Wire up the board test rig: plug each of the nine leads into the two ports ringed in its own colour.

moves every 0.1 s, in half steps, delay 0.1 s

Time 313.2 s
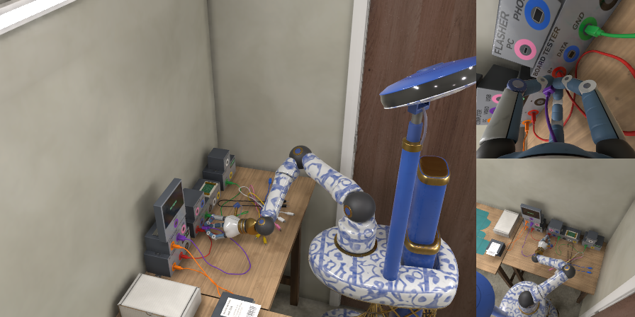C533 R459825633410526535525596491002t500488644i504501641m493509644e554771672

R539466471504478499500
R534452454517470495500t500512495i494497497m510489493
R523438434532466490500i493497497
R510432426541468489500t500496502i509507506m492500504
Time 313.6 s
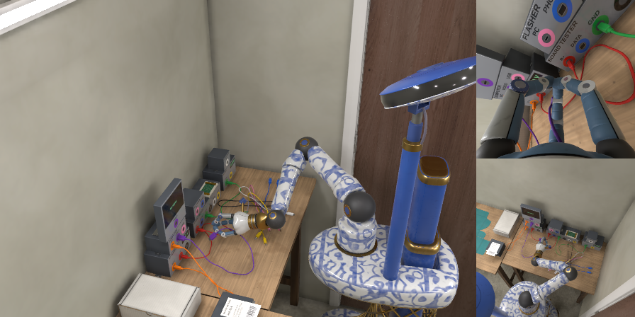C533 R467817625406527521528596503000t500490645i503500641m496507643e560763674

R500436429539474492500t500501502i504504506m497497504
R497462457524486497500t500503501m498496502
R499486484i499500502m503497500
R500498500t500505500i496498500m505497500
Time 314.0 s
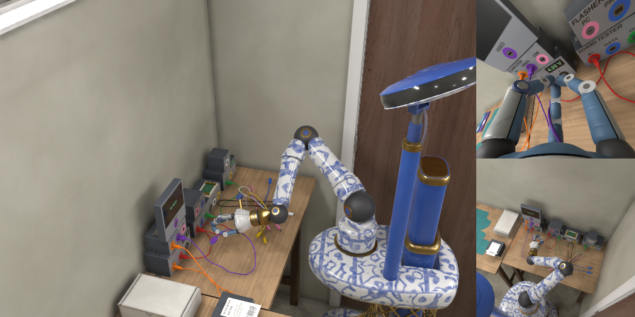C533 R467806613405528514531591529002t500491647i508504647m492505647e558745665

Rt500505500i495497500
R500500500500500500500t500506500m505497500
Rt500507499i493496499m507496499
Rt500507497i492495496m508495496
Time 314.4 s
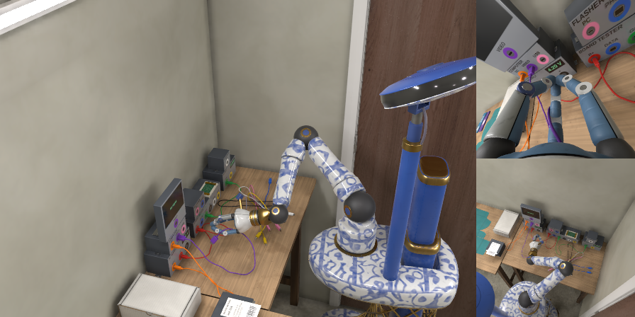C533 R467806613405528514531591528000t500493649i507504649m493504649e558745665

Rt500513493i484491490m516490490
Rt500519489i477487484m523486484
Rt500519489i477486483m523486483
hold
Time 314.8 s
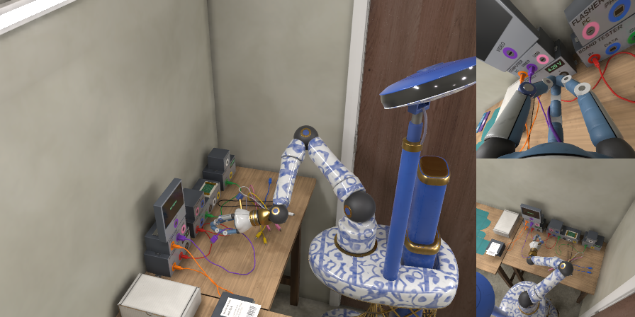C533 R467806613405528514530591528000t500494648i506504649m494504649e558745665

hold
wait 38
R502500499497502499500
R504502501495506497500
R506504500491510499500
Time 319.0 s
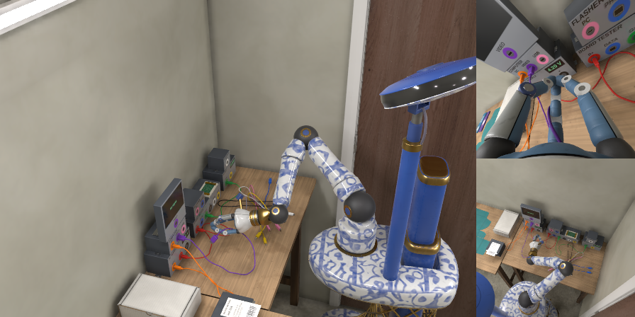C533 R467806613405528514531591528000t500494648i505504649m495504649e558745665

R508506499489514497500
R511508501484518497500
R511508503484520495500
R511510503482520495500
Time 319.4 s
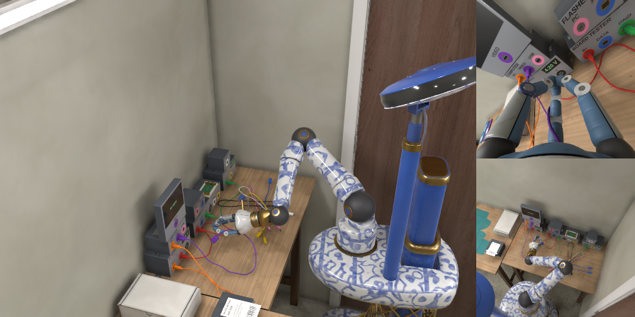C533 R469808614407531520535592517000t500494648i505504649m495504649e555747665

R511510503482522495500
R511512503482522497500
R513514502484520497500
R513518502484520495500
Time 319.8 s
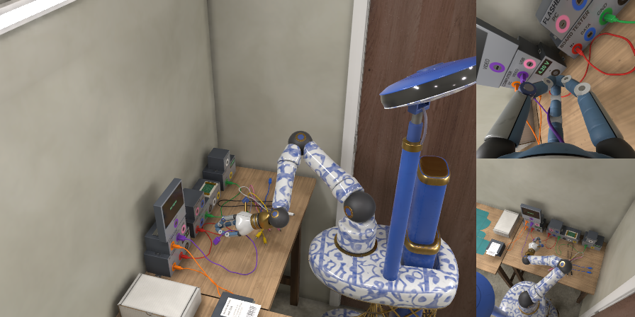C533 R471810615412537529538592499000t500494648i505504649m495504649e552751664

R513524502483520493500
R516534503484516490500
R518542503488510487500i478487484m522487484
R522546503491504484500t500513492i484490488m516490488
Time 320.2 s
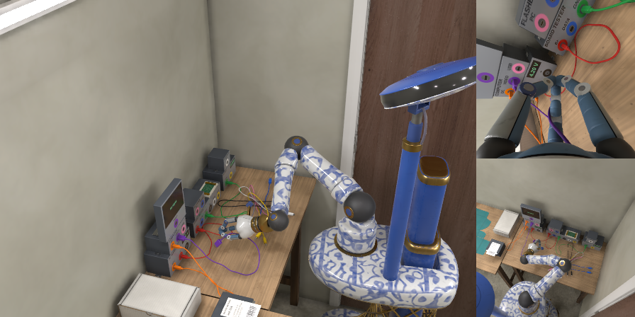C533 R474816615418545536541589483000t500494648i505504649m495504649e548756664

R527544504492500482500t500507496i491494494m509494494
R532538509491500478500t500496499i503501498m497501498
R534532508490500476500t500500499i499499498m501499498
R532524507490500474500t500496498i503502498m497501498
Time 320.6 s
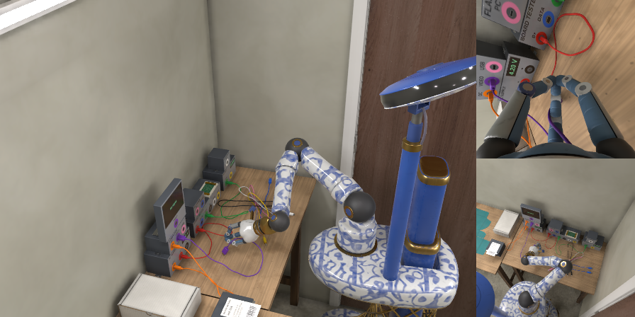C533 R480825616425557534552582476000t500493648i506504648m494504648e550759666

R525516505488500475500t500499499i500500499m500500499
R520508504488500475500t500494499i505503499m495503499e526496517
R518504503490500474500t500498500i502501500m498501500
R516500503490500474500t500493500i507504500m493504500
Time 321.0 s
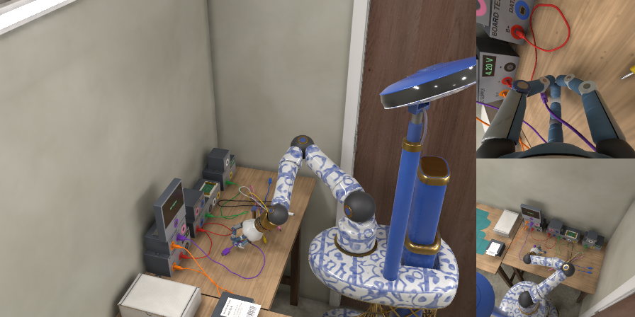C533 R486829617437572529565569470004t500490646i508505646m492505646e555758670

R518498503488500475500t500497500i503501500m497501500
R522496503488500475500t500492500i507504500m493504500
R526492502490498476500t500498500i502501500m498501500
R526482502492498482500t500493500i506504500m494504500
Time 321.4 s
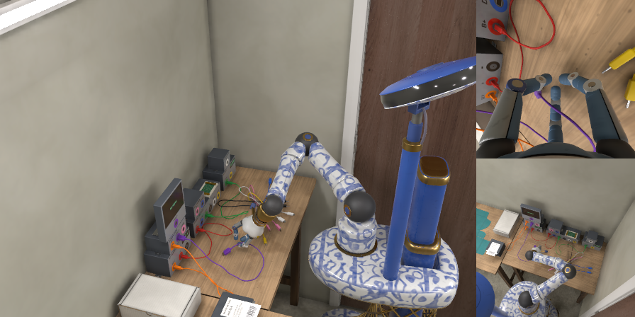C533 R490830618451584522577554465016t500484646i514508646m486508646e560756672

R523474501494500487500t500490500i510506500m491506500
R517472501t500484500i514508500m486508500e516490505
R509476501499500496500t500484500i514508500m485508500
R504484501
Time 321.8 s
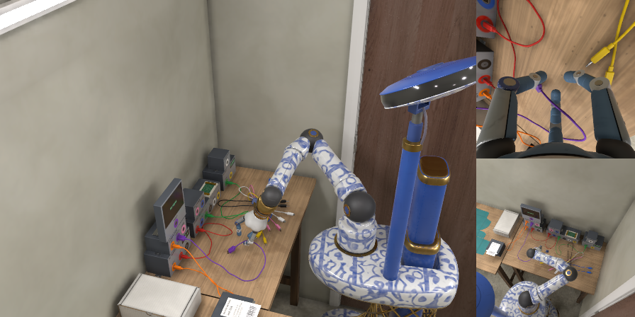C533 R495825618459590518582544463037t500473646i523513646m478513646e564753673

R503490501t500495500m494503500
R500494500
R500496500
hold
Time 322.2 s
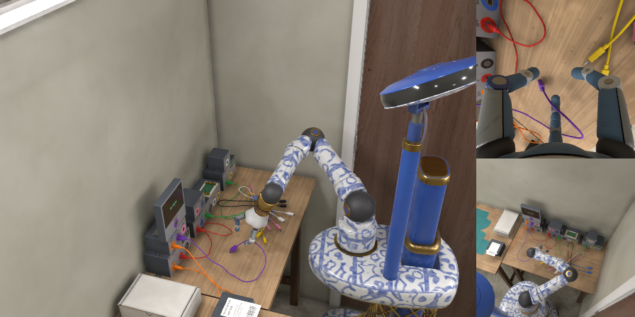C533 R496823618460590518582544463059t500462646i532519646m467519646e565752673

hold
hold
R499508498501496502500
R499514496501492502500t500501500i499499500m501499500
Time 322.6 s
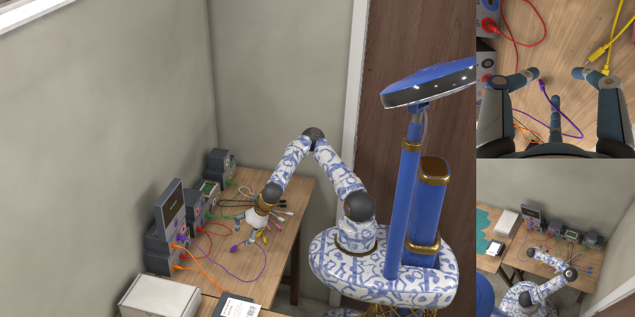C533 R496823618460590518582544463059t500462646i532519646m467519646e565751673

R498520492501488502500i500500501m501500500
R496524487501482504500t500500501i500500501
R494524481502478506500t500504499i495497499m505497499
R493518479502476508500t500503500i498499500m502499500
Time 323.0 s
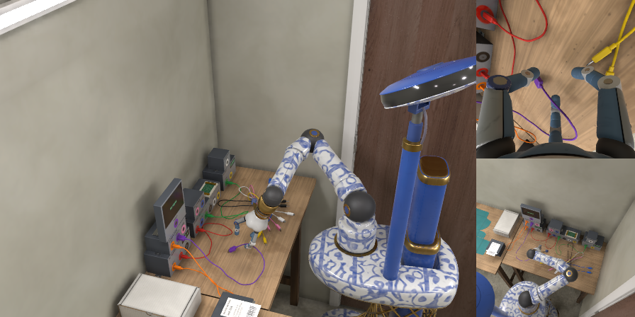C533 R495827616457589515584545471059t500463647i532519647m468519646e565754673

R492508482501476510500t500504499i495497498m504497499e504520507
R493498485502476512500t500501500i499499500m501500500
R496492493502476512500t500502500i497498500m503498500
R496488495500476513500t500506499i492495498m508496498
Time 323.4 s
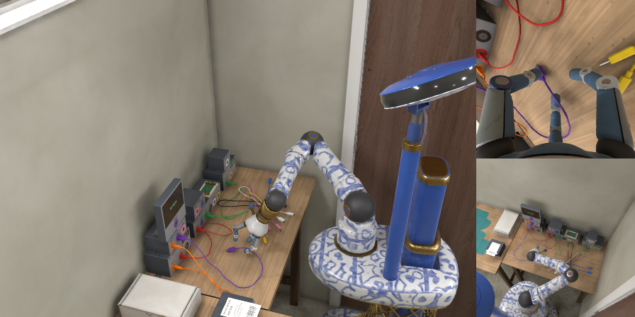C533 R493829612449586509585551486050t500466646i528516646m471517646e565757675

R497488497500480513500t500500501i500500501m500500501
R499488498499484511500t500504499i495497499m505497499
R500490500499486509500t500500501i502502501m498501501
R498492501500490506500
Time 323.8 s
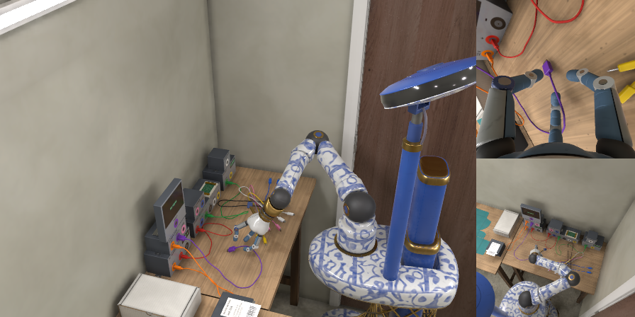C533 R493826611442581501581558499044t500469646i525514646m475515646e571758677

R500496500500494506500m498501501
R500498500499496504500
hold
R498498501500498500500
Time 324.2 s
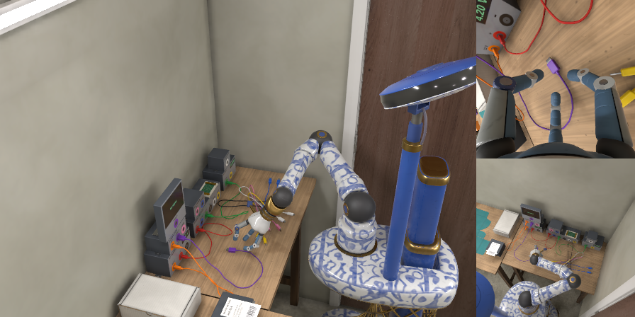C533 R493825611438579498579562503044t500470647i526515646m474515646e574758679

hold
R500500500
hold
hold
R489506499500510506500t500503500i499499500m502499500
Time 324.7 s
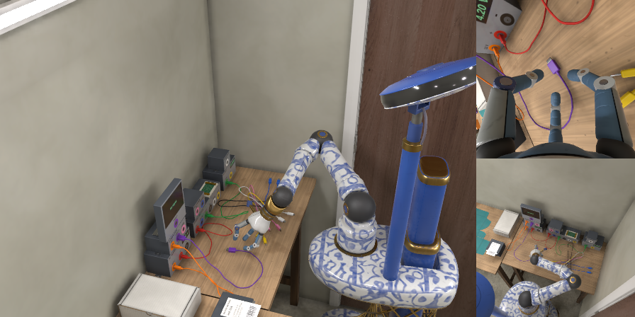C533 R492825611439579497579562504045t500470647i526515646m474515647e575758679

R479512498502518512500t500506500i497498500m504497500e463530497
R472516496501522516500
R472516498501524516500i497498500m504498500
R472516498501524516500t500503499i498498499m503498499
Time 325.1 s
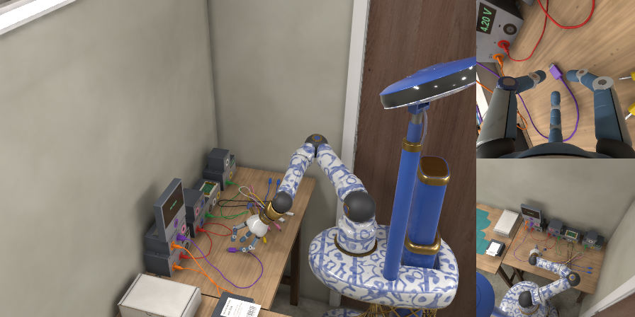C533 R489827611433574504574567497038t500475647i524514646m476513647e569763678

R473516496501522516500t500507497i492495497m509495496
R480518498t500499500i499499500m501500500
R489520499501504504500t500498501i500500501m499501501
R496518501
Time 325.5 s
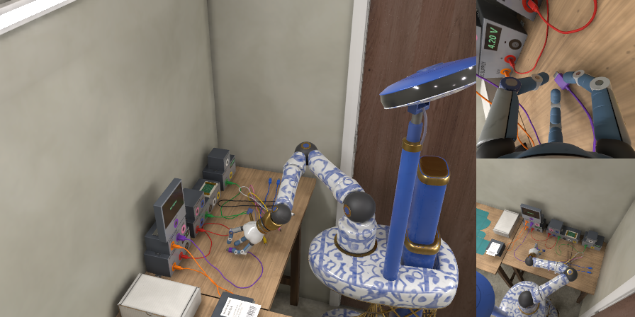C533 R483830611427567514566574487026t500479645i519511645m483510644e559770675

R500512500
hold
hold
R500502500i501502501m499502501
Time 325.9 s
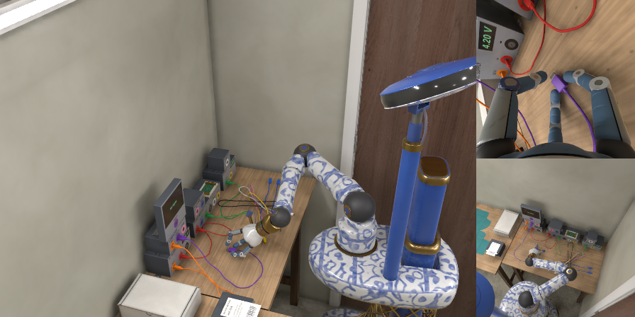C533 R483833611427567514565575487031t500476647i521510646m480511646e558771675

hold
Rt500503500i499501501m502500501
R499506503499502498500t500505500i496499501m504499501
R499508503t500505500
R498510501t500505500i496499500m505499500
R498508501t500505500i495500500m505499500
R498508501t500505500i499503501m501503501
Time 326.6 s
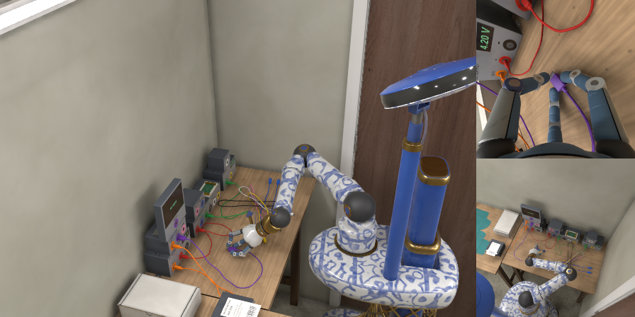C533 R483834611427567515566574487021t500481647i517506646m483507646e558772674

Rt500505500m500504500
R498508501t500505500m500504500
Rt500505500
Rt500505500i500505501
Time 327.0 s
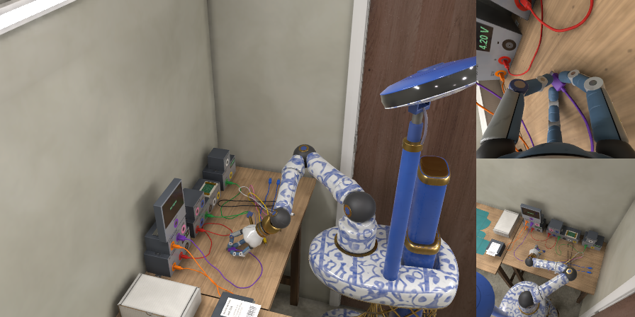C533 R483834611427567515566574487016t500487647i516505646m483505646e558772674

Rt500505500
hold
Rt500506496i492500497m508500497
Rt500511493i484496493m516496493
Rt500515490i478493489m521492489
Rm520493489
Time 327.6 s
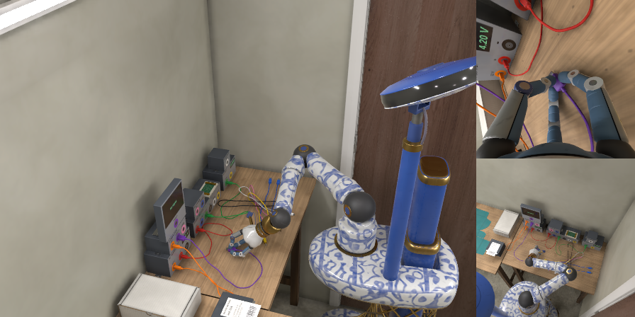C533 R483834611427567515566574487010t500493646i515504645m484504645e558772674

hold
R500498500t500512493
R500490500i480494489m520494489
R504482499
R506474498t500508496i479493488m521493489
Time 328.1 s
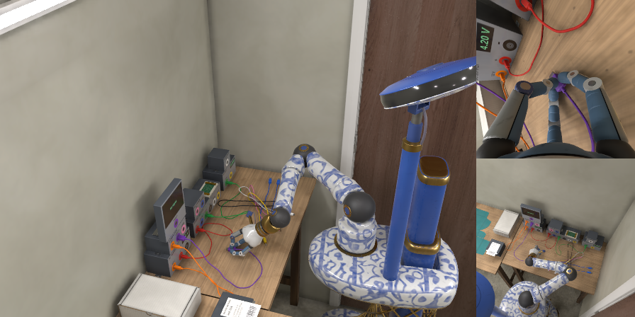C533 R483833611427567515566574487007t500497644i515504645m485505645e558771674

R508472498
R506470498
R506476500t500507496i478493487m522493487e506492500
R504482501
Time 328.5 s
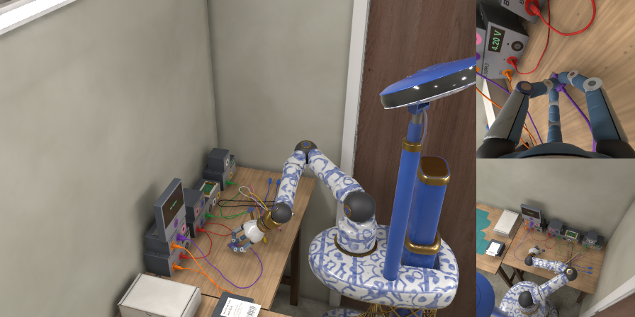C533 R484827611427567515566574487007t500497644i515505645m485505645e559767674

R502490499
R500494500
R500498500
hold
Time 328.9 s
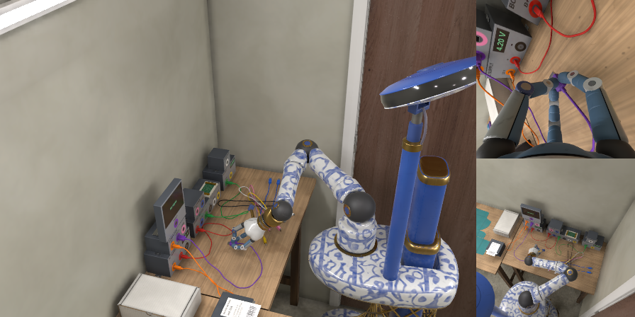C533 R485825611427567515566574487007t500497644i515505645m485505645e560766675

Rt500506497i477494487m523493487
hold
R500498500
R495490506501504504500
R486482517502510508500
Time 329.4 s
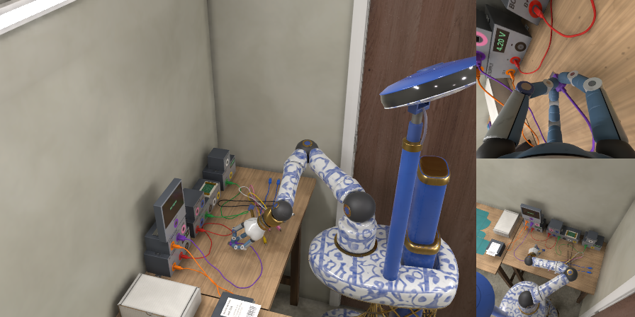C533 R485825611427567515566574487007t500497644i515505645m485505645e560766675

R469482535508516512500t500505497i478494487m523494487
R452488553513518515500
R436494569514514512500
R425496574509508508500i477495487m523495487
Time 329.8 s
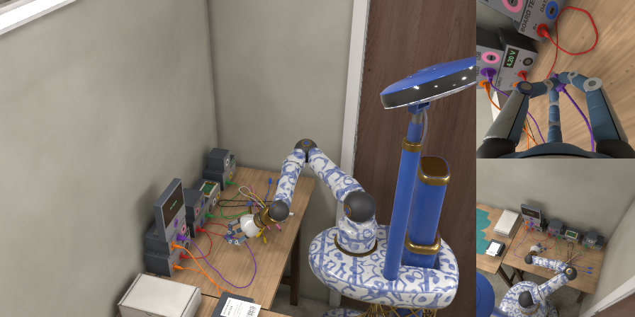C533 R480822616425562523560578485007t500497644i515505645m485505645e559765674

R423500567496502501500t500504498e516510510
R428504552486500496500e514518510
R441510533484502497500
R454512521487502500500
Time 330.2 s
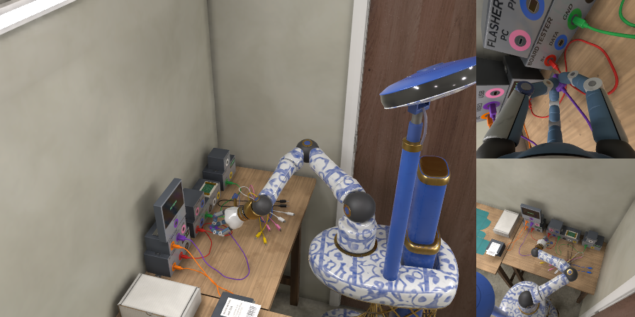C533 R463822632425560528557580482007t500497644i515505645m485506645e561766675

R468510512
R479508507496500501500i476495487
Rt500503498
R496502501i476495486m524495486
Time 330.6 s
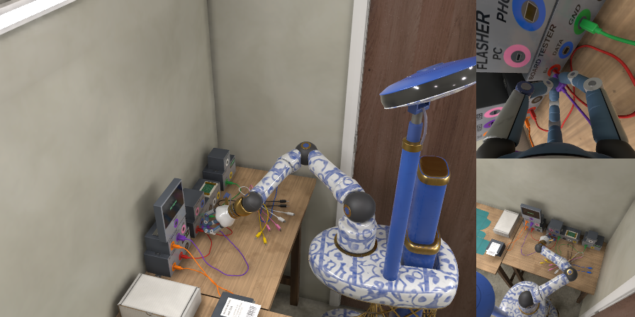C533 R456824635425562525557579477007t500497644i515505645m485506645e559769675

hold
Rt500503499
hold
R500498500
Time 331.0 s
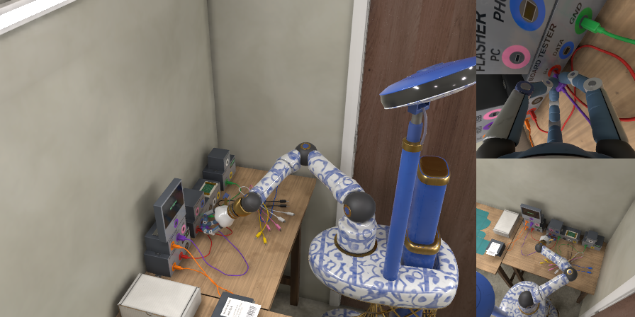C533 R455825635425562525557579476007t500497644i515505645m485506645e559770675

hold
hold
R494504502i475496486
R488506502
R488506502m525495486
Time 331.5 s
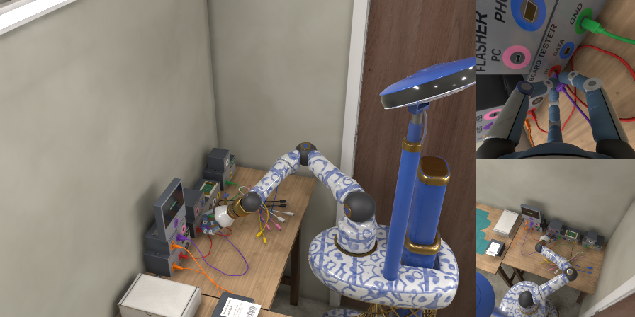C533 R455825635425562525557579476007t500497644i515505646m485506645e559770675

R494504500502500499500
R498504501
R500504500t500502499
Ri475495485
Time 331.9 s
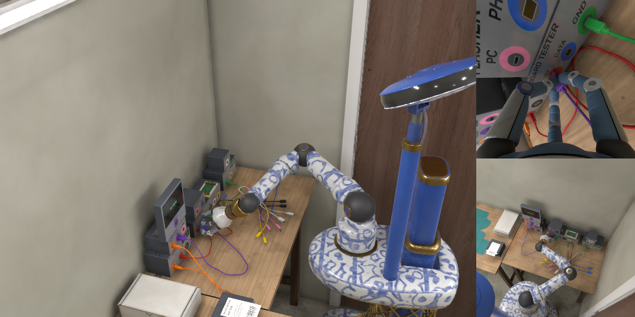C533 R453826635425562525557579477007t500497644i515506646m485506645e558770674

R502502499m525496485
hold
hold
hold
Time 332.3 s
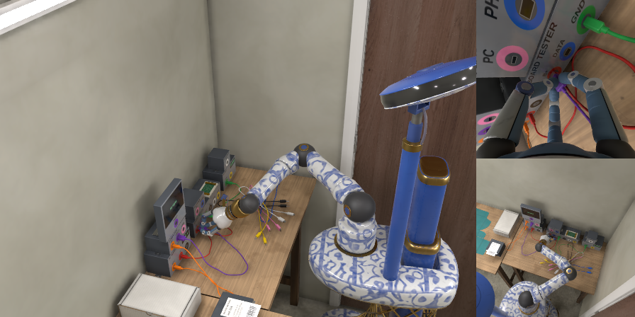C533 R454827635425562525557579477007t500497644i515506646m485506645e558770674

R500502500
R500504500
hold
hold
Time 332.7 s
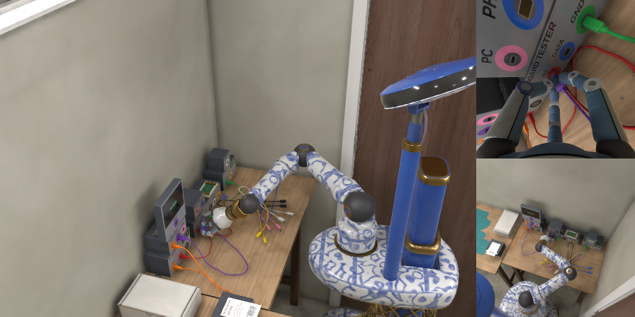C533 R454827635425561525557579477007t500497644i515506646m485506645e558771674

R500506500501498504500t500501499i477496487m523497488
R500508500503498510500t500499500i482498491m518498492
R500510500507500515500i485499493m515499494
R500512500510500518500t500499501i488500495m512500496
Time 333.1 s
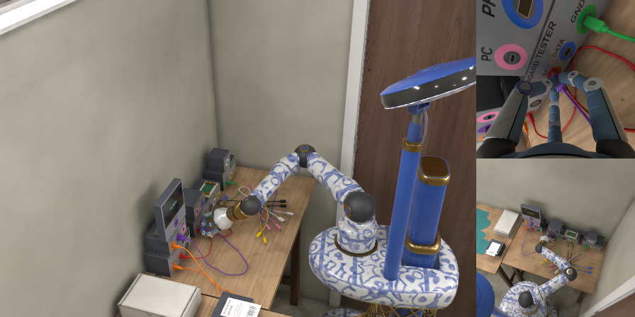C533 R454827635422558525554582479008t500496644i515505645m485505645e558772675

R500512500510500520500t500499501i490501496m510501496
R500514500510500518500i493500498m507500498
R501514502506500511500i497500499m503501499
Rt500500499i500501500m500501500
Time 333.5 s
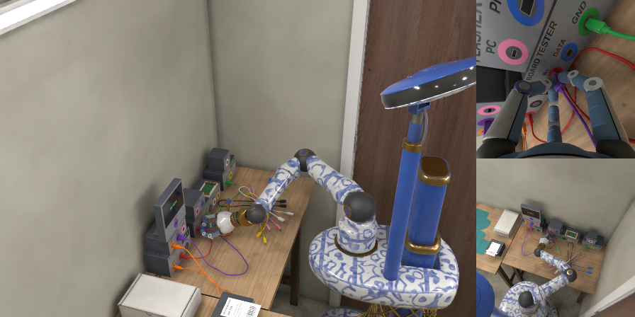C533 R454828635416545529542589485010t500494645i516504645m484504645e559777675

R497512503t500500499i501502500m499502500
R496514501t500500499i501502500m499502500
Rt500500499i501502500m499502500
R497512503m499502500
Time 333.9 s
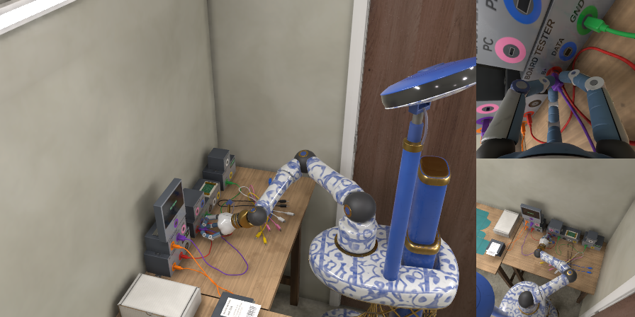C533 R454829635415544529541590485015t500490645i517505646m482505645e559779675

Rt500503499
Rm500501500
Rt500505499i499500500
Ri498499500m502499500
R494510502t500506498i497498500m503499500
hold
Rt500500501i499503500m501504500
Rt500505498i491499496m508499497
Rt500511494i484494491m515494492
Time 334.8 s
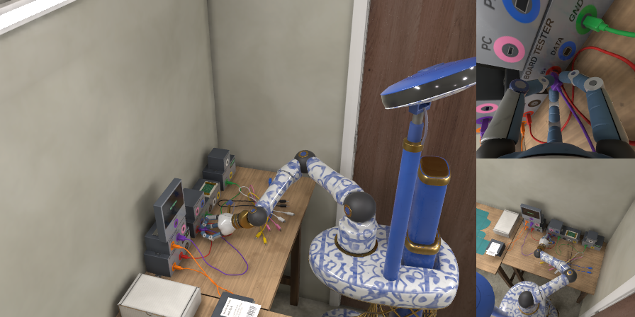C533 R454829635415544529541590485016t500489646i516506646m483507646e559779675

Rt500516491i479490488m520489488
Rt500515492m519490489
hold
R497508503i481492489
R497506503
hold
R496504501
R496502501
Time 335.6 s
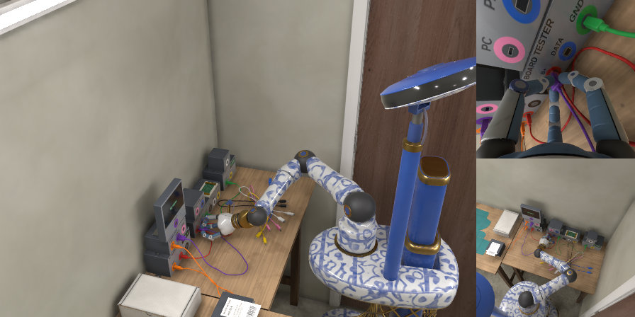C533 R454829635415544529541590485012t500490645i515505645m484506645e559779675

hold
hold
R499498503t500513493i481490489m518490490
R501494502
R508488498
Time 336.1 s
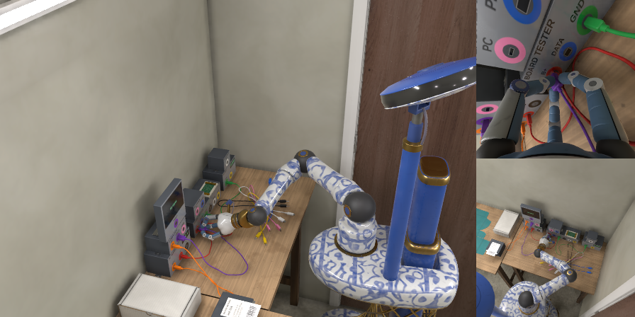C533 R454828635415544529542590485012t500491644i514506645m484506645e559779675

R519482494m519494490
R531480490t500508496i481492489
R542482487i481492488m520495489e518492509
R548476485t500507496e519490509
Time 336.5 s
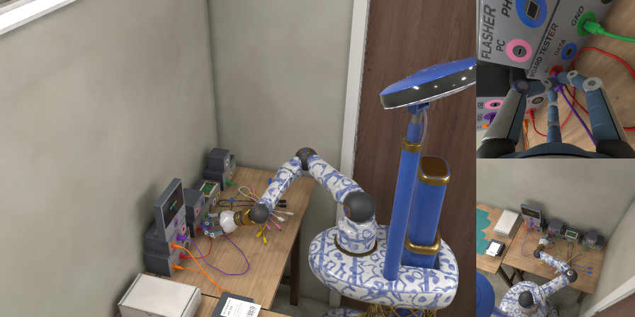C533 R458825634415545529542589485008t500495643i514504645m484503644e560776676

R550462486498500494500i480492488m520495489e524472509
R550442486493500477500e523432501
R543422484487502458500e518400490
R522416464484500449500e490396468
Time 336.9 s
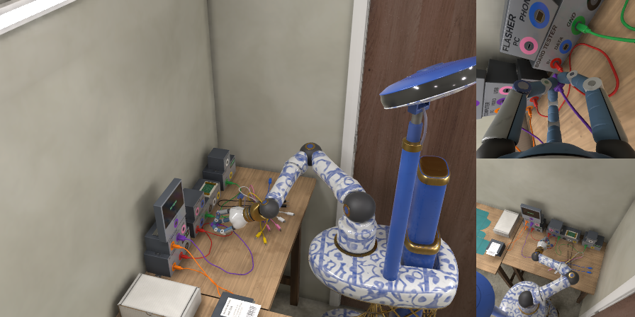C533 R468818631418550528548586483008t500495643i514504645m484503644e565769678

R498414440482500451500i480493488m521496489e460414452
R474420418490500476500e437434440
R460428406501500504500e427454435
R448442401509500529500t500506496i479493488m521496489e425466429
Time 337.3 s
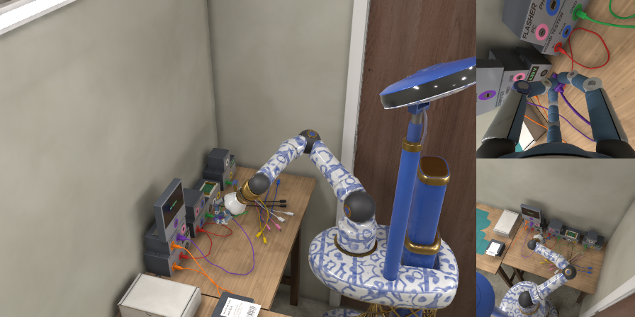C533 R469802620437574522570567475008t500495643i514504645m484504644e559752670

R440454404513500542500e424478426
R439468419513500540500e431490429
R439480433510500532500t500506497m522497489
R443492459506500519500
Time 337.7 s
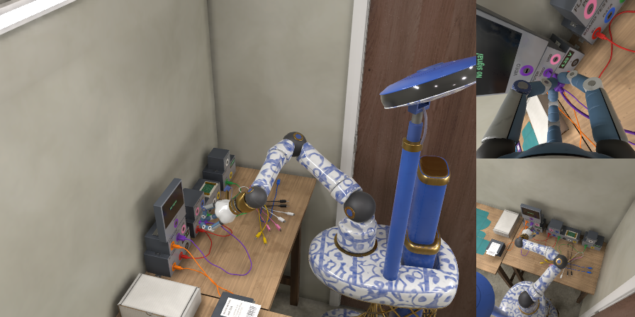C533 R457791601422556528552583481008t500495643i514504645m484504645e544746655

R452500480i478494487
R465504494
R477506501m522496488
R489504504t500505497
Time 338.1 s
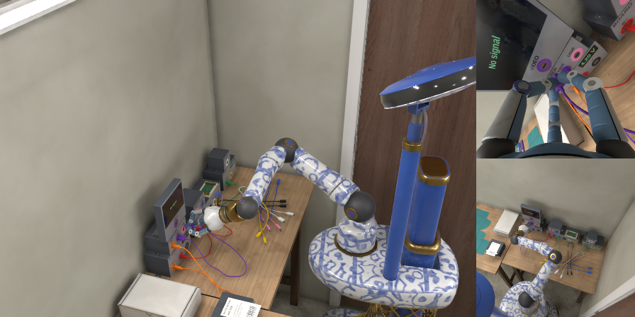C533 R446790596418549530546587483008t500495643i515503645m485505645e537748647

R494502502i477495487
R498500501
hold
Ri477496487
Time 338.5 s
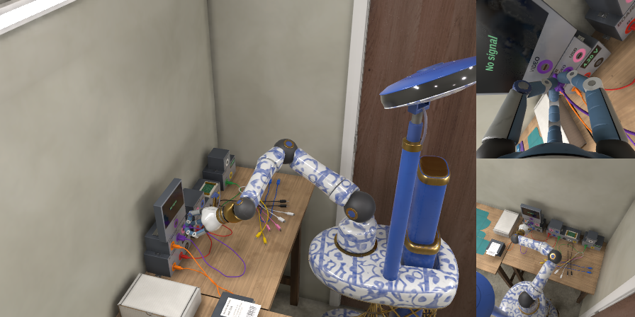C533 R445791596418548529545588483008t500495643i515504645m485505645e536748647

hold
R498500501498500501500m522496488
R492496502497502503500t500504498
R487494504496502508500
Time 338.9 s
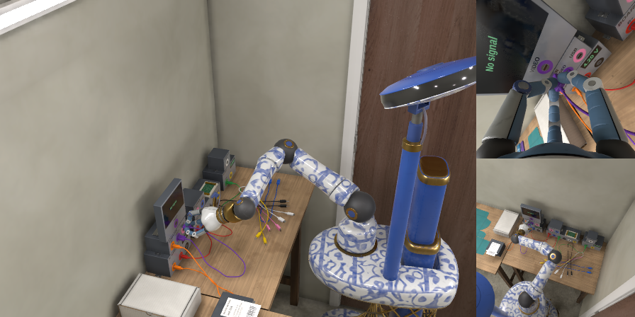C533 R444791596417548529545588483008t500496643i514504645m485505645e536748647

R485494505496502508500
R487494506497504505500
R491496505497502505500i476496486m523496487
R494498502
